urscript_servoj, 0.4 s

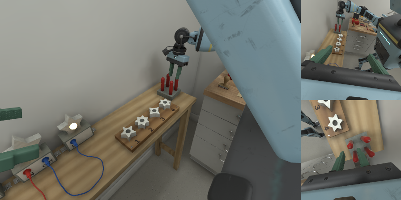R joints 126 62 -93 82 -79 89 -58, 553 -419 145, 3 17 -99, 98 -20 -1, 38. L joints 98 46 -25 83 -50 101 -45, 494 250 370, -16 -90 -40, -99 17 1, 110. Torso joints 391. Base. Camera 218 255 566, 47 -63 -62, -81 -59 -1
servoj([2.1942, 1.0765, -1.6225, 1.4257, -1.3703, 1.5611, -1.0139]) # right
rq_move(168) # right
servoj([1.7109, 0.7983, -0.4438, 1.4540, -0.8666, 1.7678, -0.7789]) # left
rq_move(0) # left
set_torso([0.391])
set_base([0.000, 0.000, 0.0000])

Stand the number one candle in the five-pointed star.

servoj([2.1211, 1.0610, -1.6326, 1.4518, -1.3961, 1.4774, -0.9861]) # right
set_base([0.000, 0.000, 0.0001])
